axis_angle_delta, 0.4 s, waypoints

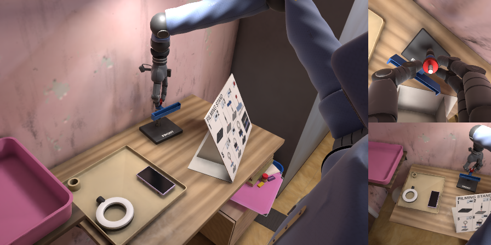R 874 -360 171, 0 0 -100, 50 -86 0, 28, tips 0 -26 176, 15 25 178, -15 24 178. Base. Camera 120 462 851, 48 -66 -58, -77 -63 8

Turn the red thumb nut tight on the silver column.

position: -0.1 0.0 0.0; gripper: 1.0; thumb: 0.0 0.6 -0.1; index: 0.0 -0.5 -0.1; middle: 0.0 -0.5 -0.1
base: 0.0 0.0 0.0
